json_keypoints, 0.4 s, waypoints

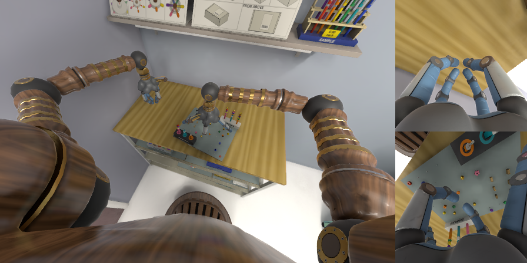R 570 50 939, 0 0 -100, 100 -3 0, 19, tips 0 -20 163, 144 0 159, 0 19 163, -146 0 158. L 715 444 961, 0 0 -100, -32 -95 0, 19, tips 0 20 179, 20 0 179, 0 -19 179, -19 0 179. Base. Camera 107 16 1618, 53 10 -84, 19 -98 0
{"right": {"points": [570.2, 50.1, 1058.7, 550.6, 50.8, 938.7, 589.6, 49.7, 938.7], "thumb": [0.0, -19.7, 162.9], "index": [144.4, -0.3, 159.1], "middle": [0.1, 18.9, 162.5], "ring": [-145.6, 0.1, 157.8]}, "left": {"points": [714.8, 444.6, 1081.2, 708.5, 425.6, 961.3, 720.9, 462.9, 961.2], "thumb": [0.0, 19.7, 179.2], "index": [19.8, 0.0, 179.0], "middle": [0.4, -19.2, 178.8], "ring": [-19.2, 0.0, 178.5]}, "base": [0.0, 0.0, 0.000]}

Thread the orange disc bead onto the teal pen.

{"right": {"points": [578.3, 25.9, 990.9, 559.6, 27.4, 870.8, 598.7, 25.1, 871.0], "thumb": [0.0, -19.2, 162.8], "index": [146.1, -0.3, 157.4], "middle": [0.1, 19.5, 162.9], "ring": [-145.0, 0.1, 158.1]}, "left": {"points": [714.7, 445.1, 1081.1, 708.4, 426.2, 961.2, 720.7, 463.3, 961.1], "index": [19.7, 0.0, 179.0], "middle": [0.4, -19.3, 178.9], "ring": [-19.5, 0.0, 178.7]}, "base": [-0.1, 0.1, 0.000]}
